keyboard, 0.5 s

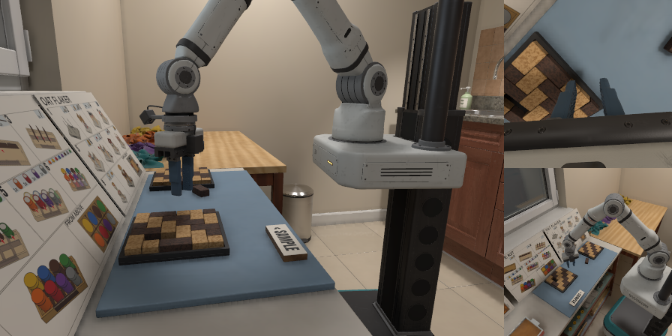R -146 201 664, 0 100 0, 38 1 93, 31. Camera 278, 0 23 97, 100 -1 0

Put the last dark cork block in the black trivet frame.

> d10 f4 w109 e20
